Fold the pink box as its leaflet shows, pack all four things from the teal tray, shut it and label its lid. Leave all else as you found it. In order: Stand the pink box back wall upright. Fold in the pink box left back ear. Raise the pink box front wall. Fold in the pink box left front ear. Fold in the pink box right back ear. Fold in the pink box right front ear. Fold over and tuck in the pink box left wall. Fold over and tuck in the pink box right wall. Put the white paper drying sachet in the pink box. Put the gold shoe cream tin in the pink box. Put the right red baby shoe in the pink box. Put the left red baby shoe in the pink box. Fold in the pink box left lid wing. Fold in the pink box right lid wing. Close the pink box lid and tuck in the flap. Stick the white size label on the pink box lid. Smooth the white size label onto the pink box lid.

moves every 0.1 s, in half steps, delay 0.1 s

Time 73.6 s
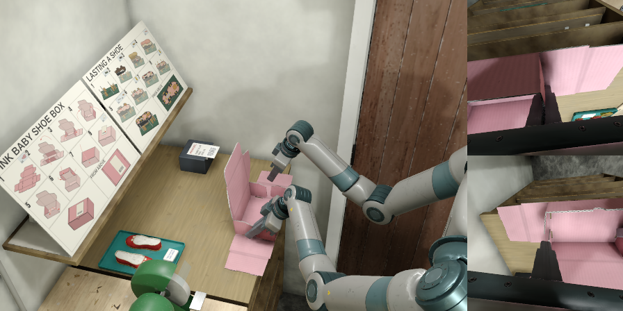C538 R522791584467591524452505413000e606769525 L501813537443580516474501404003e552763442

hold
hold
hold
hold
R498500500500500500536
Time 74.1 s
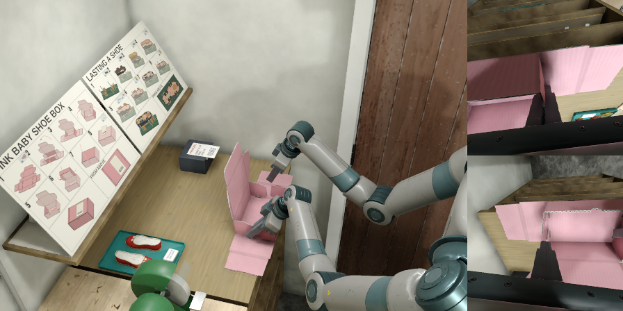C538 R522791583466591523453504412000e606769525 L501813537443580516474501404003e552763442

hold
hold
hold
R496506500500498500500
R486540503498486504500
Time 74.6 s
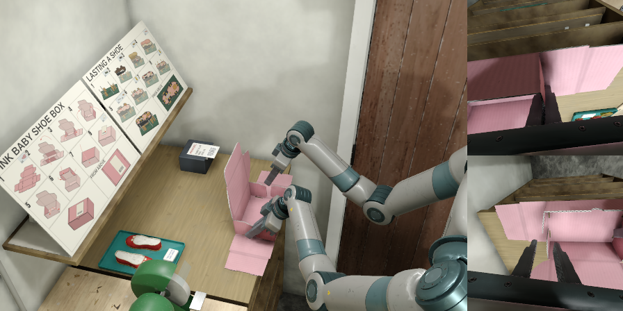C538 R521791583466591523453504412036e606769525 L501813537443580516474501404003e552763442

R476578507496472508500
R472598506496468508500
R476590505496474508500
R484558501498484504500
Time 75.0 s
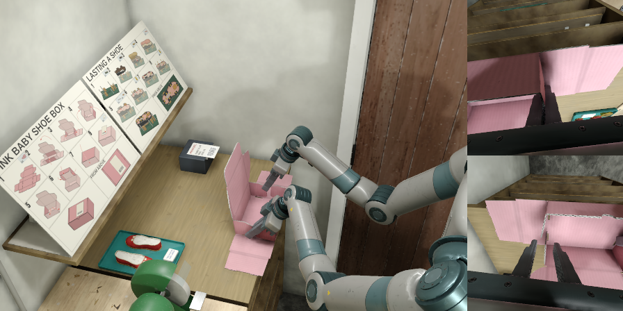C538 R518800584461590517464502407036e609770527 L501813537443580516474501404003e552763442

R492528500
hold
hold
hold
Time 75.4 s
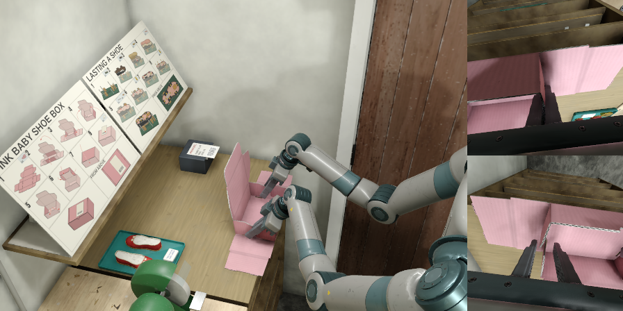C538 R516808585458590513470500404036e610770527 L501813537443580516474501404003e552763442

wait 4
R498498500500500500464
hold
hold
hold
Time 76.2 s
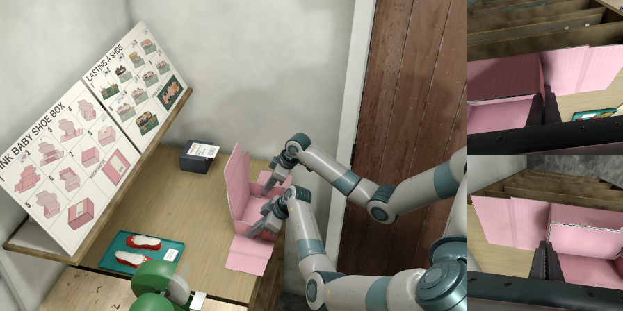C538 R516808585458590513470500404003e610770527 L501813537443580516474501404003e552763442

hold
hold
L500500498500500500500
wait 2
L500500498
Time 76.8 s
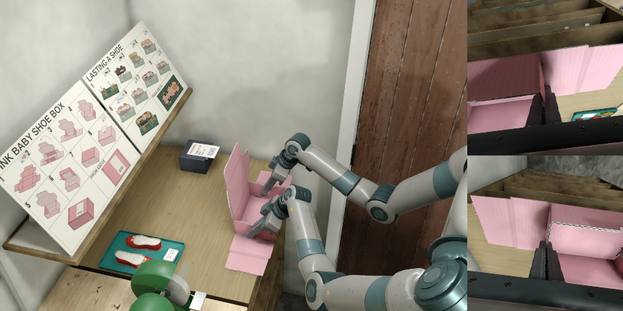C538 R516808585458590513471500404002e610770527 L501813537442580516474500404003e552763442

hold
hold
L502496496
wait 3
L500498498500500500540
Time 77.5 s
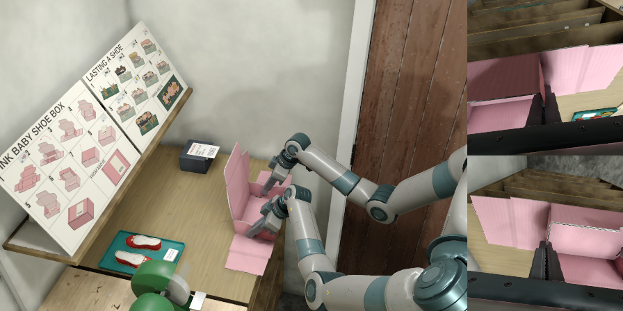C538 R516808585458590513471500404002e611770527 L501813537442580516473500404003e552763441

L500498498500500500540
L500498498500500500540
L500498498502500500525
hold
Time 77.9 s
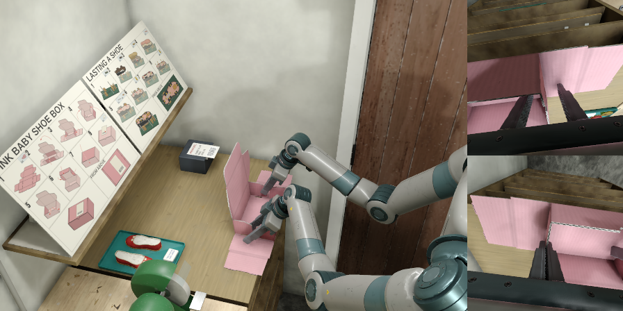C538 R516808585458590513470500404002e611770527 L501813537442580516473500404067e552763442

hold
R502502496 L500486494498498498500
R502514496 L501458490
R502524496500498498500 L501420490
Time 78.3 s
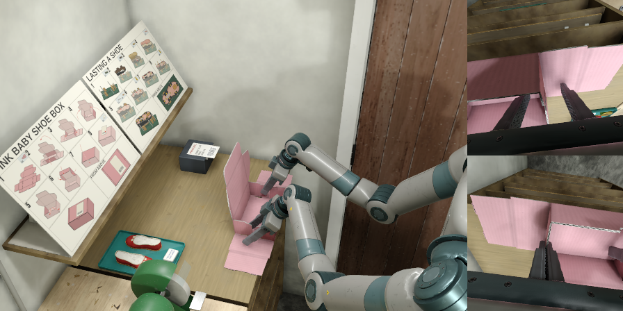C538 R516808585458590513470500404002e611770527 L501812536443580516474500403068e552763441

R504536496498498496500 L498390492500504502500
R504548494 L498380498502510504500
R504558494498498494500 L496394504505524510500e461494482
R504556494498498494500 L496412508507532514500
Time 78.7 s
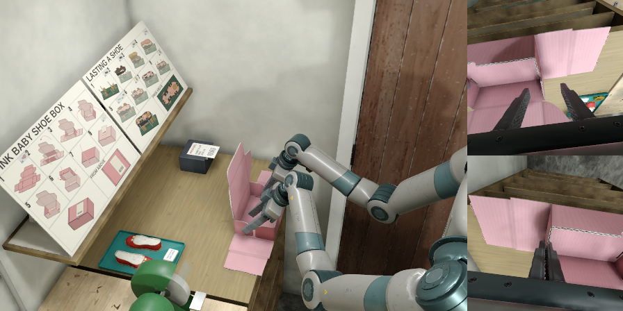C538 R516810585458590513471500404003e610770528 L501795536442580518471501404068e550762442

L494428506509540519500
L494438508509542519500
L483446509509542519500
L467456512505536514500
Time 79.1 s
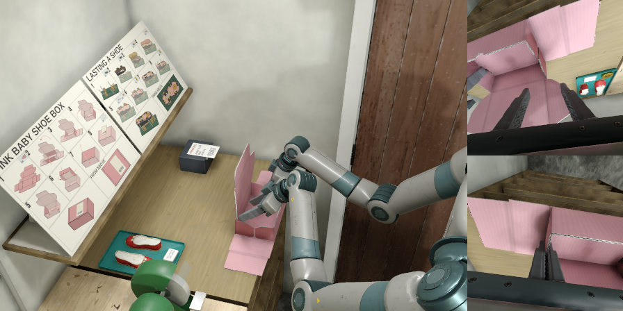C538 R516812585459590512472500404003e610770528 L500782537441572535450501413068e543763435

L441474511502524504500
L421496511494512494500
L411516513489504485500
L419524513487502485500e460450526
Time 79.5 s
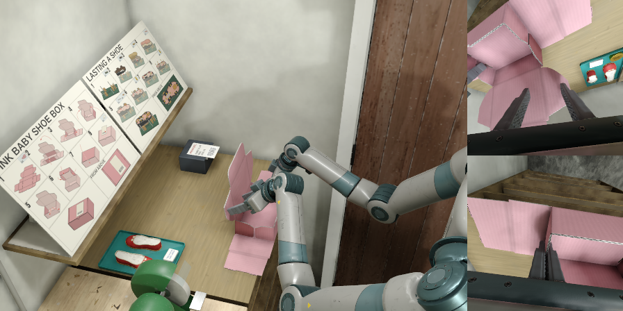C538 R516812585459590512472500404003e610770528 L491779538445571543439500421068e535761430

L447520509
L476510507496500494500
hold
L512496501502500502500
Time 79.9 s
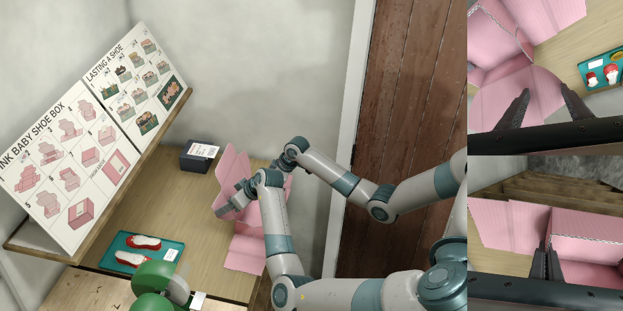C538 R516812585459591513471500404003e610770528 L482781540449577540438500421068e530754433

L550484495506500508500
L589478483507498510500
L610486468509492511500
L613506449506486506500e554560469
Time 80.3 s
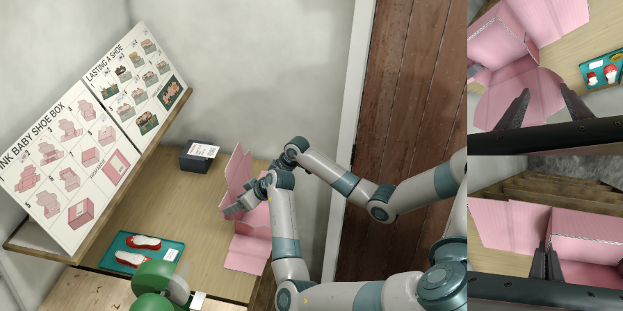C538 R516812585459591512471500404003e610770528 L491779538446573542439500421068e532757431

L604532432502478502500e558562465
L593550417498474498500
L587562411496470494500
L586566409496470494500
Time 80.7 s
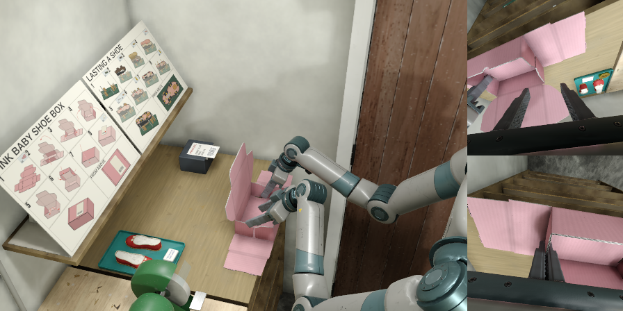C538 R516812585459591512471500404003e610770528 L508784527441572536448500414068e542768426

L586568409496470494500
L583572411496470494500e571548458
L575580416496472494500
L562594432496476494500
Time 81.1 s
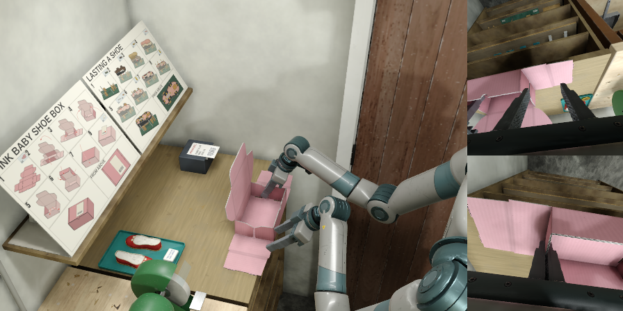C538 R516812585459591512471500404003e610770528 L522795512438575525464501407068e554777419

L541612454496484496500
L521608477e534522464
L507576490
L502536498
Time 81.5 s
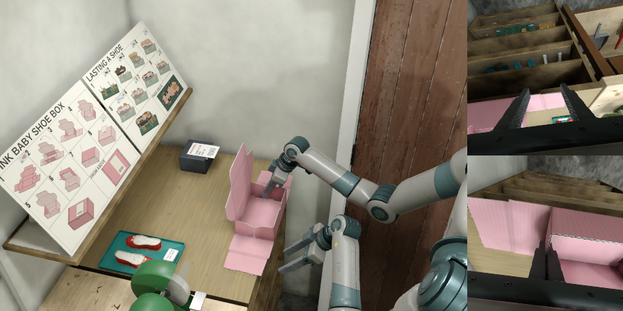C538 R516812585459591512471500404003e610770528 L529812504438576518472500404068e563783411

hold
hold
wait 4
L498498502
hold
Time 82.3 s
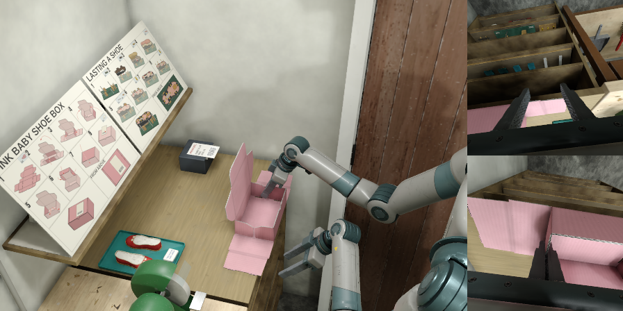C538 R516812585459591512471500404003e610770528 L529815504438576518472500404068e564784410

hold
L500500502
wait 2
L475522509
L453540515500502500500
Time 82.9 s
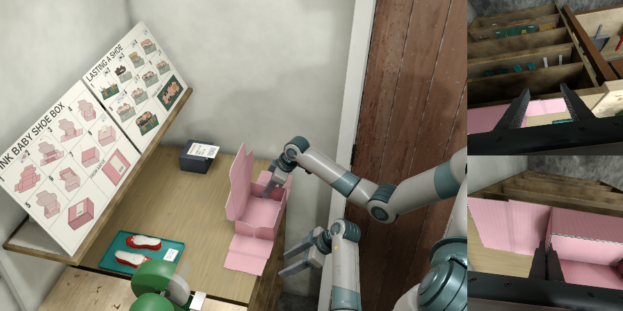C538 R516812585459591512471500404003e610770528 L529815504438576518472500404068e564784410

L437550518
L437544518
L443530517
L451512513
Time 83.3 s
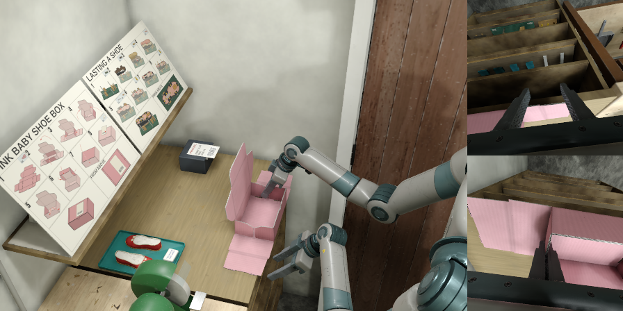C538 R516812585459591512471500404003e610770528 L519822507438576518471500404068e561782411

L464484500e470490498
L477460487
L487442487
L490432497
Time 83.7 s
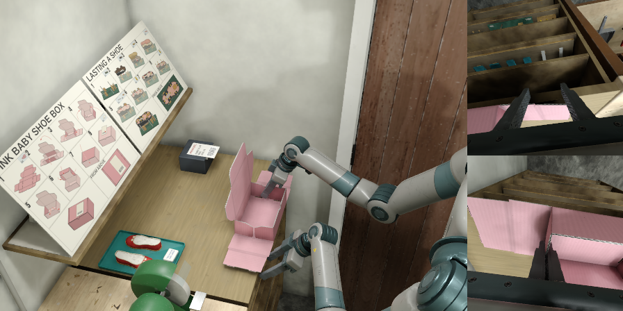C538 R516812585459591512471500404003e610770528 L514820507438577519471500404068e557781411

L494428506502500502500
L495426512502498504500
L497426516
R506534496 L499426522502498504500e484482535
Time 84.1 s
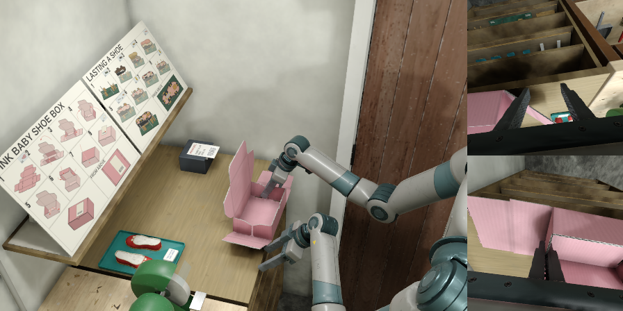C538 R516812585459590511471498404003e610770528 L513808507438576519471500404068e554780412

L500430528
L502434536
L505438544502500502500
L507444547
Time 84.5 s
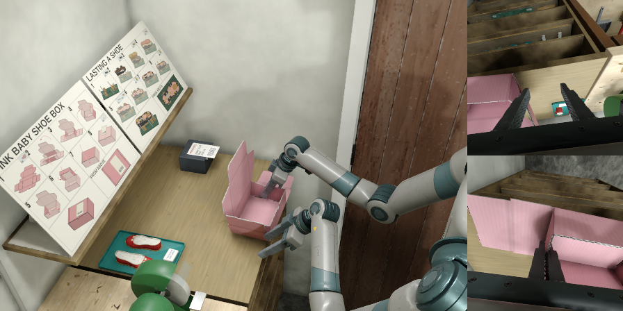C538 R516812585459590511471498404003e610770528 L513797512437575519471500404068e552776419

L506464534
L505482520
hold
hold
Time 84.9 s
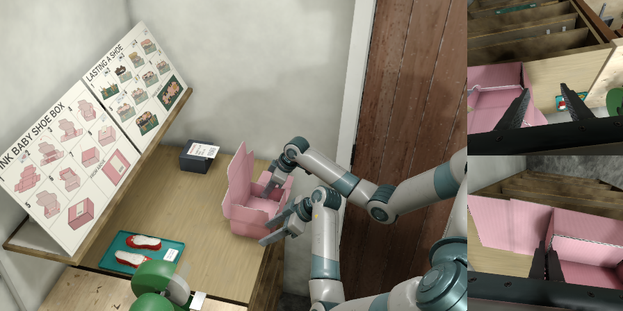C538 R516812585459590512470499405003e610770527 L514791517436575519471500404068e552773426

hold
L500500502
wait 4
L491482512500506498500
L483462521498514496500
L478450533498516494500
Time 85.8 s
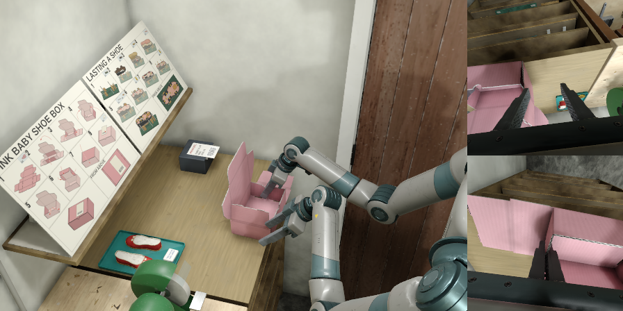C538 R516812585459590512470500405003e610770527 L514791517436575520470500405068e552773426

L481454543496514492500
L493470554496506492500e485462551
L502490562497498490500
L508516563497494488500
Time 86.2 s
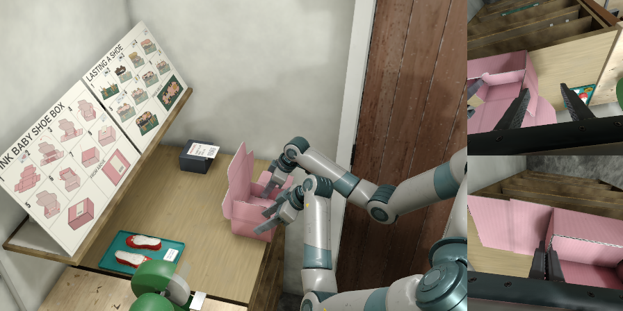C538 R516812585459590512470500404003e610770527 L511783524441578523463500407067e548768432

L507534558497492486500
L501554546495494482500
L496564534493496478500
L491572517491500475500
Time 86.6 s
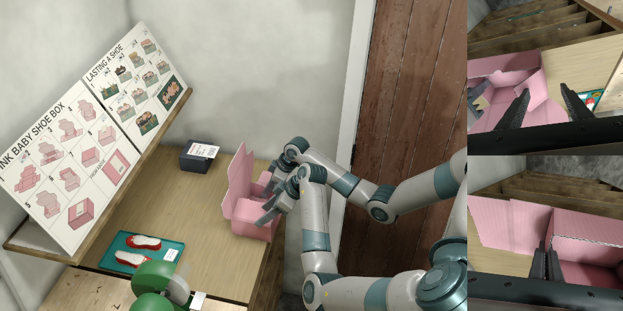C538 R516812585459590513470500405003e610770527 L512788533447583519466500406067e551762442

L490574507491500475500
L488574499493500482500
L488572495495500488500
L490572493496500494500
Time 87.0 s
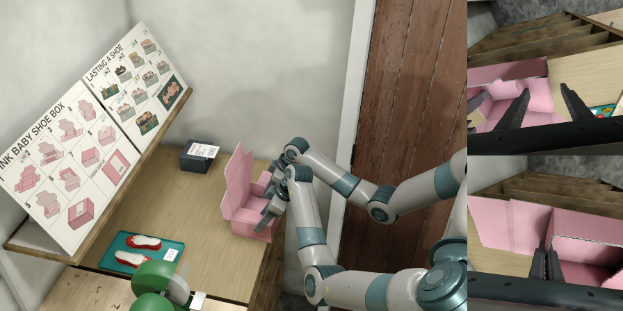C538 R516812585460590513470501405003e610770527 L511798535459590515467500406068e551760445

L490566491
L494546492
L496526494
hold
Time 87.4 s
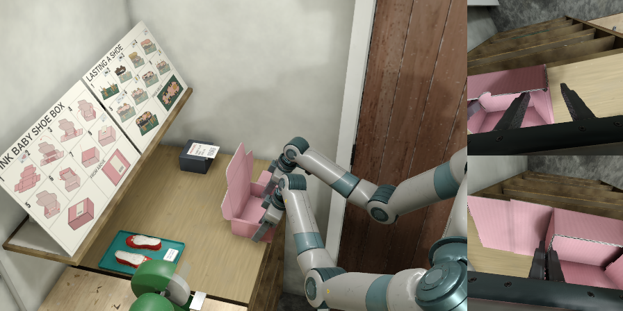C538 R516812585460591513470501405003e610770527 L509809535462591514467500406068e552762444

hold
hold
L502502500500498500460
L504502500500498500460
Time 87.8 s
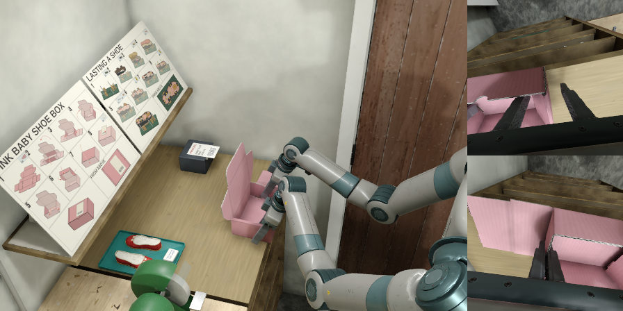C538 R516812585460591513470501405003e610770527 L509810534461591514467500406068e552762443

L502500500500498500460
L500498498498498500480
hold
hold
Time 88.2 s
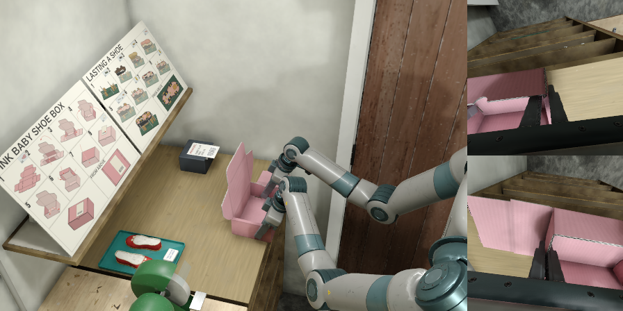C538 R516812585460591513470500404003e610770527 L510810534461591513468500405014e553762443

hold
L500500502500500500495
hold
R504532496500496498540
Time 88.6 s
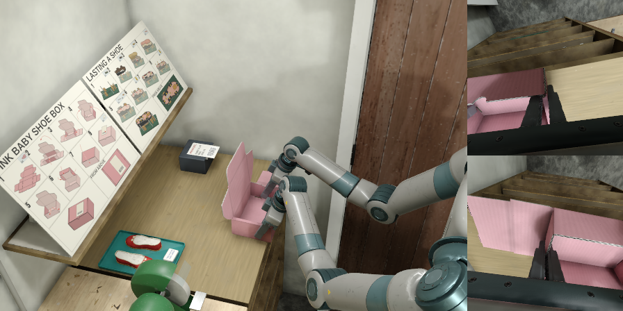C538 R516812585460591512470500404003e610770528 L510810534461591513468500405012e553762444

R504502496500496498540
R504456496500496498540
R498400496498498500540 L502498500500500500504
R498358496500498500540 L502496496500500500500
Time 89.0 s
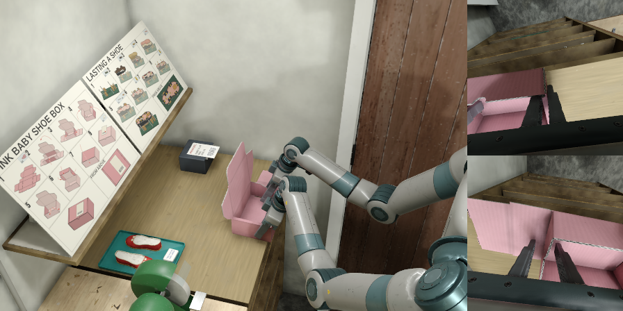C538 R517812585461591512472500404043e610770528 L509810535461591513468500405011e553762444

R494370472492498496539
R477400441479496491500
R461446410467496486500
R450482391459494484500
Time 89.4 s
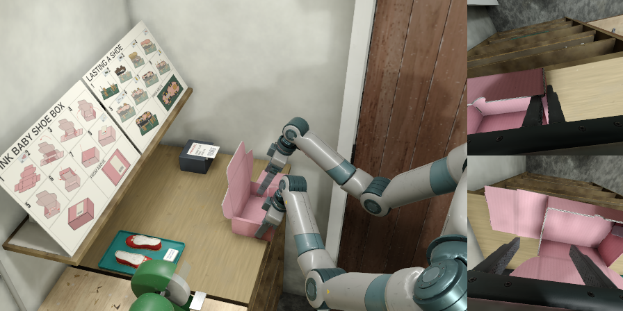C538 R515792581462592508473497404110e604765531 L510810534461591513468500405010e553762443

R447506381455494481500
R447514379453494481500
R456528393459494486500
R467548418469496488500
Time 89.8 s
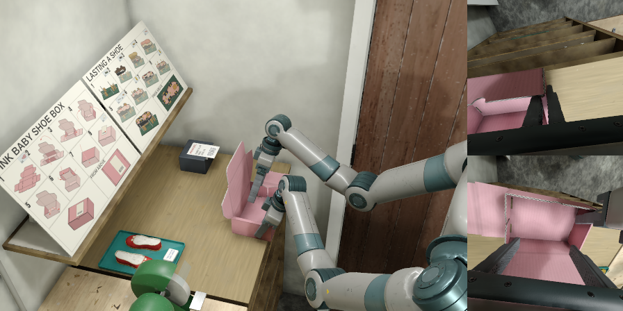C538 R506791563472594483474475407110e591756528 L509810535461591513468500405009e553762443

R481560447480498493500
R492560473
R499552490
R502546496
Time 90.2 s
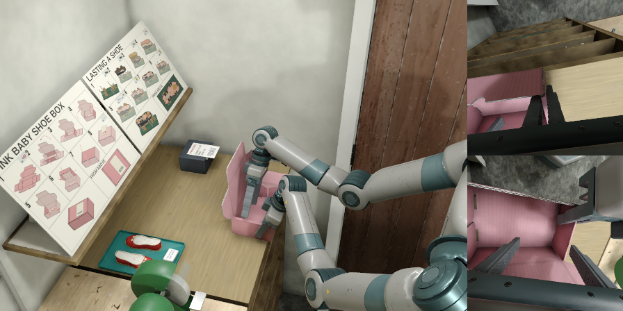C538 R502799552477592468474463411110e586753526 L510810535461591513468500405009e553762443

R502548498
R502558498
R502562500
R504560500
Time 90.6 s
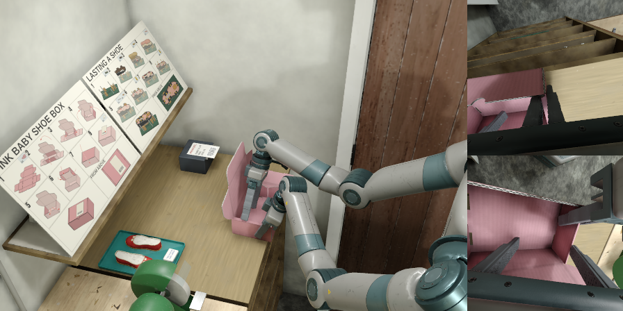C538 R501802552475590464476458413113e586752527 L510811534461591513468500405009e553762443

hold
hold
hold
hold
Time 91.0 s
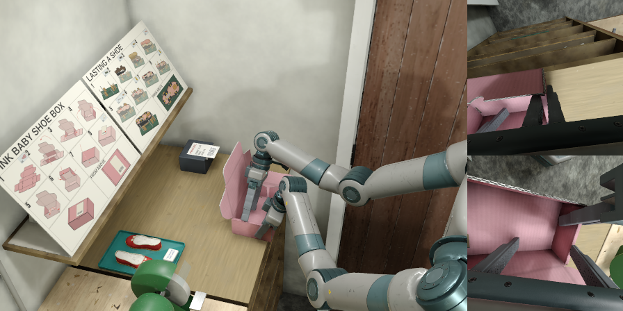C538 R501804552475588460477454414113e586751528 L510811534461591513468500405009e553762443

hold
R504526502 L500496500500500500490
R506502504 Le492494502
R506478506
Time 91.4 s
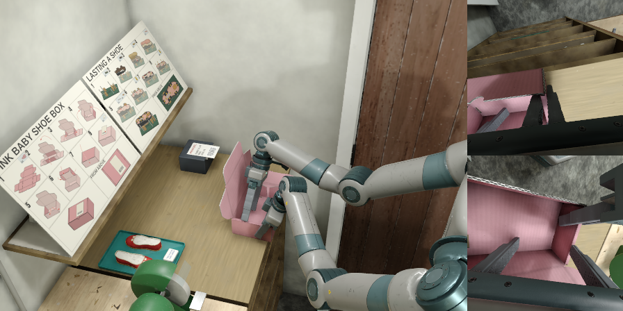C538 R501804552475588460476455414112e586751528 L510811534461591513468500405009e553762443

R505454510
R509424521e490486501
R518406533 L504496494
R533416550
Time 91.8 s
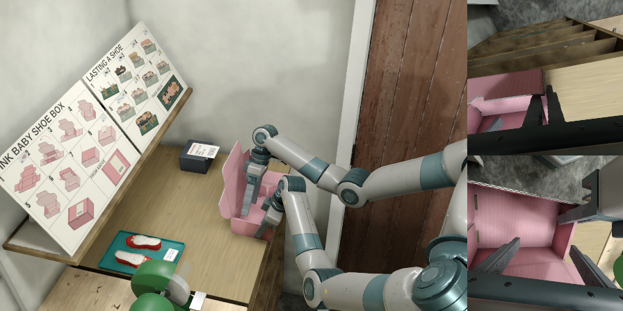C538 R502796555477592467474462411110e586752527 L509810535461591513468500405009e552762443

R546442561504502500500 L502498492
R561472550512508503500 L498498474500502500500
R575494526522518505500 L493498451
R584506503532524508500 L490498429500504500500
